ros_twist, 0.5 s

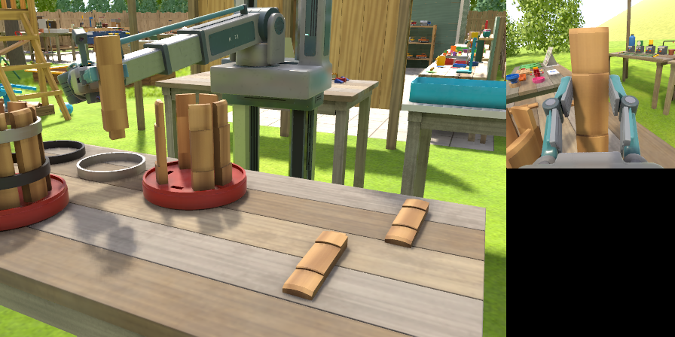R 830 44 271, 49 84 22, 87 -49 -4, 43. Base. Camera 1505 651 372, -86 -39 -32, -42 91 0

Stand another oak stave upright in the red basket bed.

twist: {linear: {x: -0.192, y: -0.036, z: -0.120}, angular: {x: 0.09, y: -0.08, z: 0.64}}
gripper: {position: 0.034}
cmd_vel: {linear: {x: 0.000, y: 0.000}, angular: {z: 0.000}}
